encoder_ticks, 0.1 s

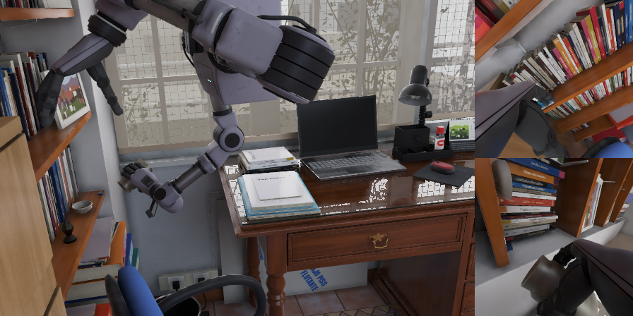R joints -17 2 75 54 72 -78, 311 -455 877, 29 -93 -20, 55 -1 84, 66, tips 15 5 125, 24 85 126, 5 86 126, -14 87 122, -36 83 110. L joints 29 88 125 -96 85 -145, 381 348 1328, 0 0 -100, -100 0 0, 96, tips 15 12 123, 26 -105 124, 5 -106 125, -16 -106 122, -40 -102 103. Torso joints 743. Base. Camera 320 1127 1490, -25 -91 -34, -96 29 -5
1850,2071,2906,2660,2870,1163,66,15,5,125,24,85,126,5,86,126,-14,87,122,-36,83,110,2378,3049,3473,953,3010,403,96,15,12,123,26,-105,124,5,-106,125,-16,-106,122,-40,-102,103,743,0,0,2048

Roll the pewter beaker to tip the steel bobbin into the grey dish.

1868,2059,2925,2744,2899,1157,51,15,37,121,23,71,125,5,76,124,-13,81,122,-40,81,110,2379,3048,3473,952,3012,403,96,15,12,123,26,-105,124,5,-106,125,-16,-106,122,-40,-102,103,743,0,0,2048
